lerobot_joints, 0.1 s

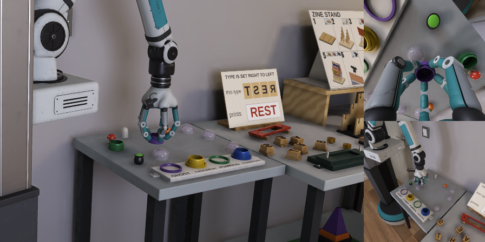R joints 2 33 121 1 26 -63, 500 -12 911, 0 0 -100, 50 87 1, 42, tips 0 -28 146, 29 -9 146, 17 25 146, -17 23 147, -26 -9 146. Torso joints 766. Base. Camera -825 -1129 1427, 76 59 -26, 63 -77 8
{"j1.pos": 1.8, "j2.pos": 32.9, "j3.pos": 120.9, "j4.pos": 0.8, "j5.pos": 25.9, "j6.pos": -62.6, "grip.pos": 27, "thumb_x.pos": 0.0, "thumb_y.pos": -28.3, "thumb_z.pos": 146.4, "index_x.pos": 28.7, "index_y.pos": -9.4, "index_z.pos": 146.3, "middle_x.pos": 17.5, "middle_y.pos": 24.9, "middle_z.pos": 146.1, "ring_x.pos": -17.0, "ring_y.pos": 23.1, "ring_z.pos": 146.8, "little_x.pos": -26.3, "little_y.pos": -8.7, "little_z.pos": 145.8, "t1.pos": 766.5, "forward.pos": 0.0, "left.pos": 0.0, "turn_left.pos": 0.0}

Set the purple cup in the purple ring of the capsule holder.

{"j1.pos": 8.1, "j2.pos": 30.8, "j3.pos": 125.4, "j4.pos": 0.2, "j5.pos": 23.7, "j6.pos": -68.3, "grip.pos": 18, "thumb_x.pos": 0.0, "thumb_y.pos": -17.0, "thumb_z.pos": 141.4, "index_x.pos": 12.9, "index_y.pos": -4.3, "index_z.pos": 139.4, "middle_x.pos": 9.5, "middle_y.pos": 10.9, "middle_z.pos": 140.1, "ring_x.pos": -6.2, "ring_y.pos": 9.1, "ring_z.pos": 139.5, "little_x.pos": -14.1, "little_y.pos": -4.8, "little_z.pos": 139.7, "t1.pos": 766.5, "forward.pos": -0.1, "left.pos": 0.0, "turn_left.pos": 0.0}
